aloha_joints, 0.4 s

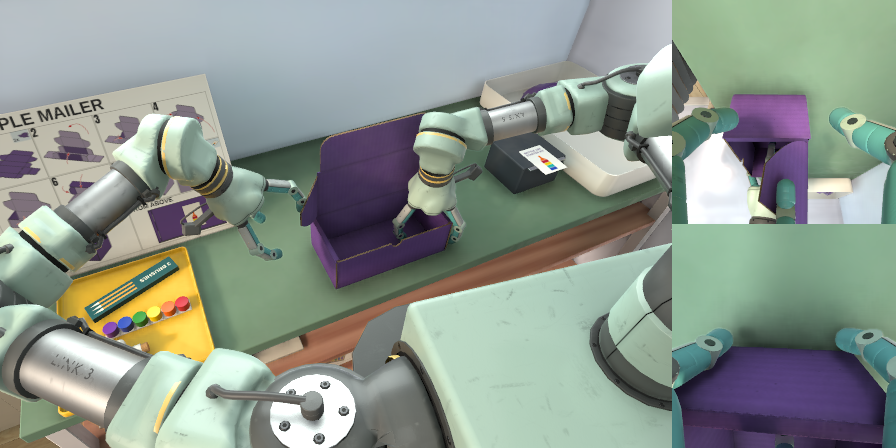R joints 92 25 -105 106 -129 97 74, 485 -103 23, 11 -9 -99, -93 35 -14, 93, tips 0 -55 147, 49 28 146, -45 27 146. L joints 76 59 -70 113 -103 85 66, 464 194 125, 9 -52 -85, 78 56 -26, 83, tips 0 50 147, 44 -25 146, -43 -22 146. Torso joints 316. Base. Camera -54 230 665, 67 -18 -73, -26 -97 0
[1.325, 1.029, -1.218, 1.966, -1.802, 1.490, 1.148, 0.59, 0.000, 0.050, 0.147, 0.044, -0.025, 0.146, -0.043, -0.022, 0.146, 1.606, 0.431, -1.825, 1.843, -2.247, 1.685, 1.295, 0.66, 0.000, -0.055, 0.147, 0.049, 0.028, 0.146, -0.045, 0.027, 0.146, 0.316, 0.000, 0.000, 0.000]

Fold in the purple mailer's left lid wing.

[1.326, 1.027, -1.219, 1.960, -1.799, 1.492, 1.139, 0.60, 0.000, 0.050, 0.147, 0.044, -0.025, 0.146, -0.043, -0.029, 0.146, 1.597, 0.392, -1.861, 1.820, -2.272, 1.703, 1.311, 0.78, 0.000, -0.055, 0.146, 0.048, 0.028, 0.147, -0.071, 0.038, 0.144, 0.316, 0.000, 0.000, 0.000]
